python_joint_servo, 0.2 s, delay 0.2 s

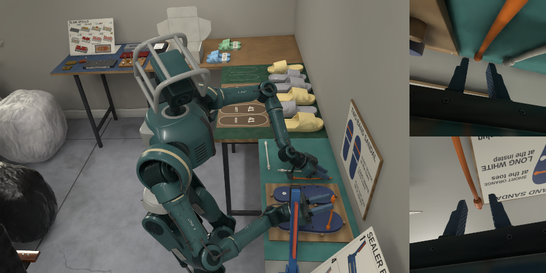R joints 33 25 -63 90 -85 -51 115, 586 -75 174, 90 17 41, -17 99 -3, 36. L joints 85 38 -123 97 12 -59 -65, 595 223 29, 81 13 -57, -17 98 -2, 30. Torso joints 404. Base. Camera 462 -937 1088, -27 76 -60, 96 27 -9
right.servo_j([0.579, 0.438, -1.099, 1.578, -1.484, -0.885, 2.006])
right.gripper.move(0.036)
left.servo_j([1.477, 0.655, -2.154, 1.697, 0.210, -1.028, -1.130])
left.gripper.move(0.030)
torso.move(0.404)
base.move(0.000, 0.000, 0.000)

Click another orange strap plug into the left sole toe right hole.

right.servo_j([0.594, 0.419, -1.105, 1.530, -1.518, -0.894, 2.048])
left.servo_j([1.443, 0.634, -2.151, 1.651, 0.196, -1.006, -1.115])
